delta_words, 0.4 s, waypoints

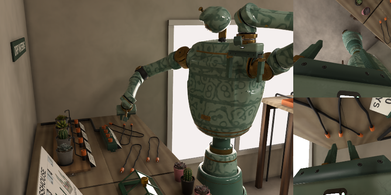R -138 547 1629, -16 73 66, -97 0 -23, 32. L 350 183 1003, 1 100 1, -63 0 77, 110. Base. Camera 613, 0 25 97, 100 1 0

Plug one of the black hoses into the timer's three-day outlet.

R down 12 away 2 tipaway 2 ccw 1 tipleft 1 L right 4 up 1 near 2 ccw 1 B500500500
